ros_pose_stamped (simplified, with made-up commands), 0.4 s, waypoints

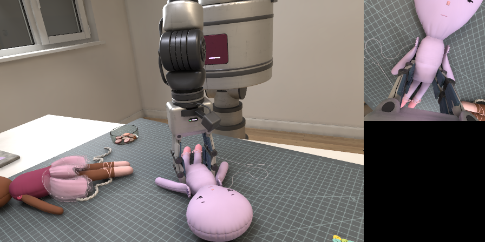R 515 120 27, 0 0 -100, 68 -73 0, 49. Camera 950 370 339, -79 -49 -36, -49 87 -11
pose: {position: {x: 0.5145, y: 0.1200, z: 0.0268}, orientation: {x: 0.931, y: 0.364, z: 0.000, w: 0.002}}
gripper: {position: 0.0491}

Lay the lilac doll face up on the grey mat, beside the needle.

pose: {position: {x: 0.5144, y: 0.1204, z: 0.0583}, orientation: {x: 0.931, y: 0.365, z: 0.000, w: 0.003}}
gripper: {position: 0.0454}
